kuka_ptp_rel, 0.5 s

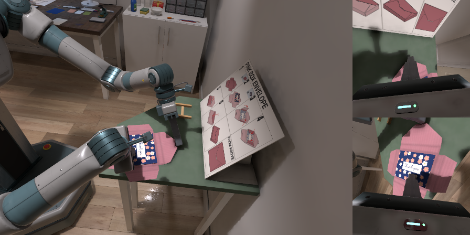R joints 57 17 -47 87 -103 91 24, 640 19 22, -8 55 -83, 49 -71 -51, 0. L joints 50 13 -26 86 -143 93 53, 791 115 33, 45 -30 -84, 28 -85 45, 0. Torso joints 611. Base. Camera 839 -350 611, -11 71 -70, 95 27 12

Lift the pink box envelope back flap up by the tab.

R: PTP_REL {A1 0.08, A2 -0.02, A3 0.02, A4 -0.01, A5 0.04, A6 0.06, A7 0.05}
L: PTP_REL {A1 2.00, A2 1.82, A3 -3.05, A4 4.21, A5 3.02, A6 2.44, A7 5.15}
L: GRIP(0.1)
SET_torso({t1 -1.0})
